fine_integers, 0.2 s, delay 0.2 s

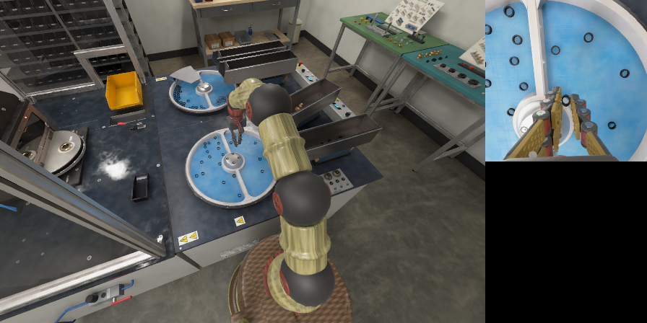R 733 -45 91, 0 -1 -100, 1 -100 1, 13. Base. Camera 51 167 902, 54 -19 -82, -33 -94 0
73297,-4452,9150,31362,109,-22,1307,0,0,0

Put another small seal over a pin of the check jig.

63422,-5819,9527,31379,1005,-55,1234,-9,11,0
